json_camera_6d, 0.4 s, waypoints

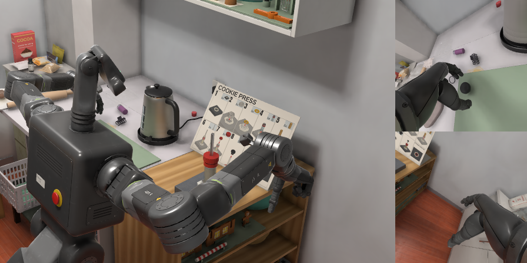R 231 177 1354, -5 88 47, 76 -28 59, 96, tips 15 -12 123, 23 106 124, 6 106 125, -10 40 66, -21 39 60. L -453 -73 2294, -3 89 46, -36 41 -83, 68, tips 15 -5 124, 24 -88 126, 6 -89 125, -10 -41 66, -22 -39 59. Base. Camera 1114, 4 -88 -47
{"right": {"position": [0.231, 0.177, 1.354], "rotation": [-0.650, -0.384, 0.656, 0.758, -0.276, 0.590], "gripper": 0.096, "thumb": [0.015, -0.012, 0.123], "index": [0.023, 0.106, 0.124], "middle": [0.006, 0.106, 0.125], "ring": [-0.010, 0.040, 0.066], "little": [-0.021, 0.039, 0.060]}, "left": {"position": [-0.453, -0.073, 2.294], "rotation": [0.930, 0.194, -0.310, -0.365, 0.414, -0.834], "gripper": 0.068, "thumb": [0.015, -0.005, 0.124], "index": [0.024, -0.088, 0.126], "middle": [0.006, -0.089, 0.125], "ring": [-0.010, -0.041, 0.066], "little": [-0.022, -0.039, 0.059]}, "base": [0.000, 0.000, 0.000]}

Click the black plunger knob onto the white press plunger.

{"right": {"position": [0.231, 0.177, 1.354], "rotation": [-0.650, -0.384, 0.655, 0.758, -0.277, 0.590], "gripper": 0.096, "thumb": [0.015, -0.012, 0.123], "index": [0.023, 0.106, 0.124], "middle": [0.005, 0.106, 0.125], "ring": [-0.010, 0.040, 0.066], "little": [-0.021, 0.039, 0.060]}, "left": {"position": [-0.463, -0.077, 2.313], "rotation": [0.942, 0.189, -0.278, -0.334, 0.429, -0.839], "gripper": 0.068, "thumb": [0.015, -0.005, 0.124], "index": [0.024, -0.089, 0.125], "middle": [0.006, -0.089, 0.125], "ring": [-0.009, -0.041, 0.066], "little": [-0.021, -0.039, 0.059]}, "base": [0.000, 0.000, 0.000]}
